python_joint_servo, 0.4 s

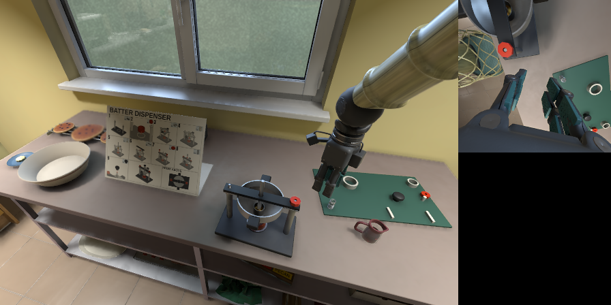R joints 156 0 17 120 -11 -38 138, 607 -87 224, -1 0 -100, 91 -42 -1, 41. Torso joints 604. Base. Camera 131 28 663, 73 26 -63, 34 -94 0
arm.servo_j([2.727, 0.004, 0.292, 2.093, -0.185, -0.666, 2.415])
arm.gripper.move(0.041)
torso.move(0.604)
base.move(0.000, 0.000, 0.000)

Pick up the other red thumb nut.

arm.servo_j([2.616, 0.207, 0.229, 1.972, -0.437, -0.728, 2.042])
arm.gripper.move(0.036)
